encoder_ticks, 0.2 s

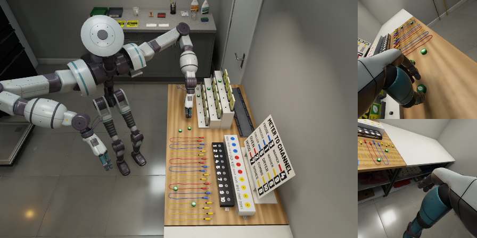R joints -4 115 22 135 64 -52 72, 578 -308 1097, 0 0 -100, 100 0 0, 119, tips 21 -14 152, 30 130 154, 6 130 155. L joints 77 105 -89 130 83 -20 -13, 420 437 892, 4 -2 -100, -81 58 -4, 37, tips 22 -30 153, 30 -87 155, 6 -87 155. Torso joints 485. Base. Camera 1394 -394 2194, -54 41 -73, 59 81 1
1999,3356,2294,3580,2772,1459,2870,119,21,-14,152,30,130,154,6,130,155,2922,3240,1040,3531,2987,1817,1904,37,22,-30,153,30,-87,155,6,-87,155,485,0,0,2048

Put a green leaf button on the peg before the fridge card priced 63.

1998,3357,2295,3579,2772,1459,2870,119,21,-14,152,30,130,154,6,130,155,2912,3224,1026,3519,2957,1836,1923,30,22,-34,153,30,-81,155,6,-82,155,485,0,0,2048
